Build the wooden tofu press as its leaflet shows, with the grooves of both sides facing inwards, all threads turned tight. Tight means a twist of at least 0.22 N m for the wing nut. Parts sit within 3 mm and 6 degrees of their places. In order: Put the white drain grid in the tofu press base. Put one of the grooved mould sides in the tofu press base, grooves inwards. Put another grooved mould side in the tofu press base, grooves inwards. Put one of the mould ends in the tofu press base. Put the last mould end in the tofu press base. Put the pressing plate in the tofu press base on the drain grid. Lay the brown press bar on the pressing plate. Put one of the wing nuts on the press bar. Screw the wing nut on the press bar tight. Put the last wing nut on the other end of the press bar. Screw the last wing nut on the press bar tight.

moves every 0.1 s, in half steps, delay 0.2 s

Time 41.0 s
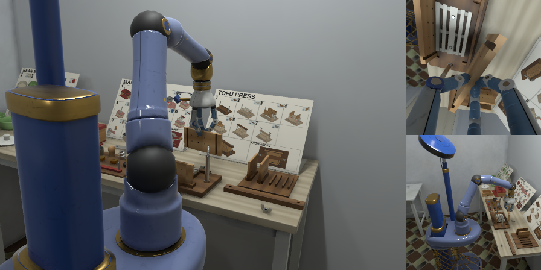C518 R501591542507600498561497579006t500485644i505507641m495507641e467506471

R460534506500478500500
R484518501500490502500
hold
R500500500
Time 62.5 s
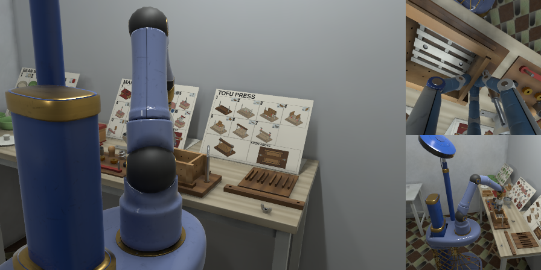C518 R469608538497600502412497547002t500487643i505505641m495505642e468504467

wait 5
R500496500t500513493i486491490m515490489
Rt500499500i499500500m501500500
R502496498i501500500m499500500
Rt500499500i501501500m499501500
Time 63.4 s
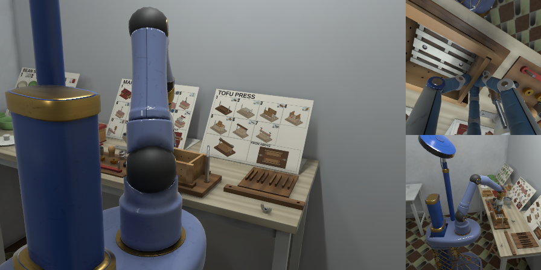C518 R469608538498600502412497547003t500487643i505505641m495505642e468504467

Rt500499499i501500499m499500499
R500500500t500498499i502500499m498500499
Rt500492501i510504501m489505501
Rt500491502i515506503m484506503
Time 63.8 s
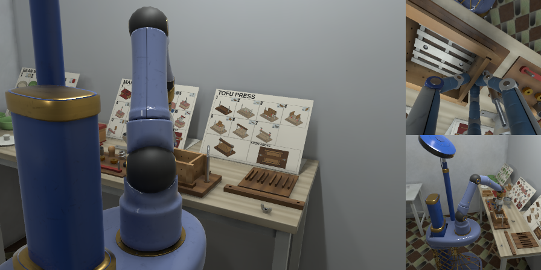C518 R470607538498600502412497547009t500484643i508507642m493507642e468504467

Rt500493503i513505504m486505504
Ri507503503m493503503
R500496500t500495501i505503502m495503501
R502480500500502500500t500490500i508505501m492505500
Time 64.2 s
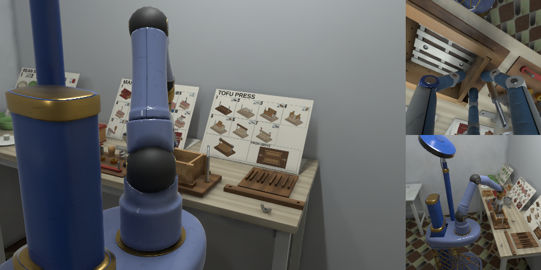C518 R470607538498600502412497547035t500475646i522512646m478513646e468504467

R508460501500506500500t500488500i510506500m490506500
R528440503502522500500
R553428507504540498500i505503500
R579430511506558497500
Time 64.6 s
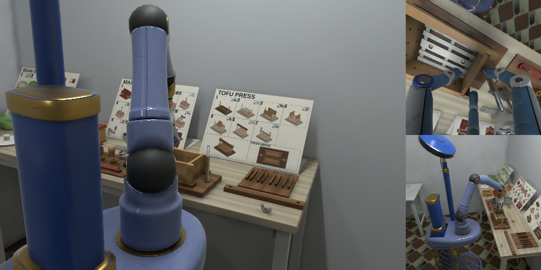C518 R472600538498600503415497553056t500463646i531518646m469518646e469502464

R598440515508574497500m499500500e509494489
R612452516508584499500
R616464515510588499500
R620474515512590501500
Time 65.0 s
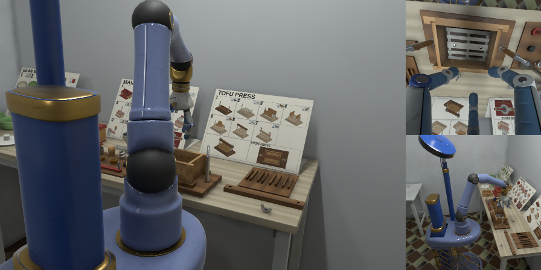C518 R491587541501600508451493587060t500462646i533519646m467519646e472500461

R618480515514588501500
R612490516514584503500
R602498515514576503500
R577506511510558503500
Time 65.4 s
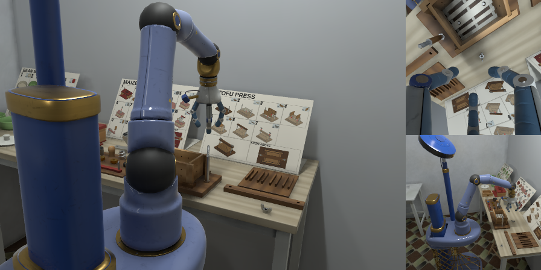C518 R516582544507599515513484598060t500462646i533519646m467519646e476502465

R551510505508536503500
R524508502504518502500
R508504499502506500500
hold
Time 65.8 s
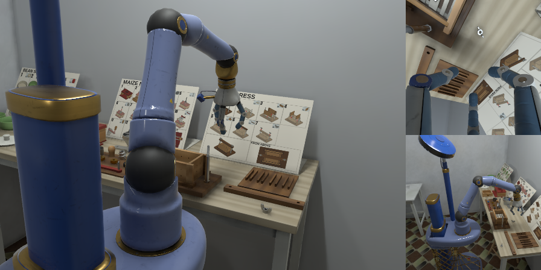C518 R528584546509598518542480588060t500462646i533519646m467519646e479504468

hold
hold
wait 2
B500503500
B500506500
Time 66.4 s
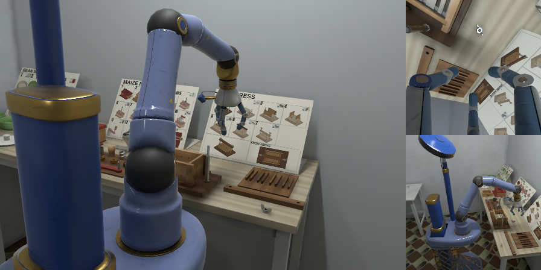C518 R528584546509598518542479588060t500462646i533519646m467519646e479504468

B499509500
B499512500
B499515500
B499518500
